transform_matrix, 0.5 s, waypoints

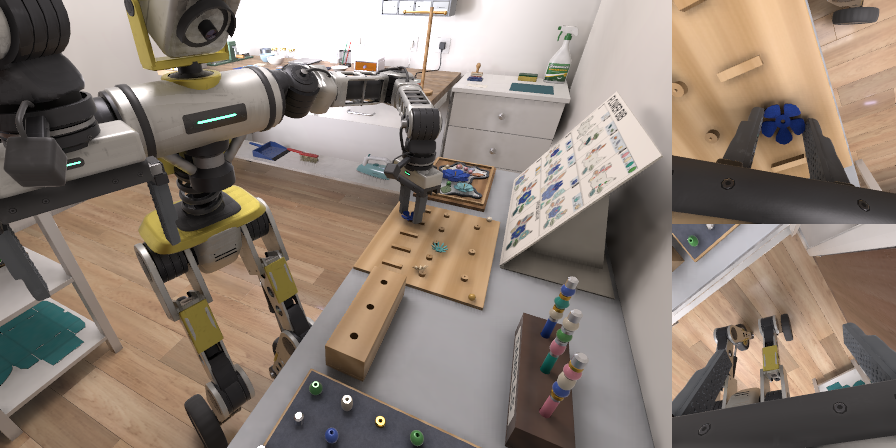R 352 -247 238, 0 0 -100, 0 -100 0, 110. L 323 328 29, 0 0 -100, -97 26 0, 40. Base. Camera 705 -268 457, -61 57 -56, 68 73 0
right matrix: 1.000 -0.002 0.001 0.352 -0.002 -1.000 -0.001 -0.247 0.001 0.001 -1.000 0.238; gripper: 0.110
left matrix: -0.259 -0.966 -0.003 0.323 -0.966 0.259 -0.002 0.328 0.003 0.003 -1.000 0.029; gripper: 0.040
base: 0.000 0.000 0.000

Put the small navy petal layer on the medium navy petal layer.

left matrix: -0.259 -0.966 -0.002 0.323 -0.966 0.259 -0.003 0.327 0.003 0.002 -1.000 0.044; gripper: 0.035
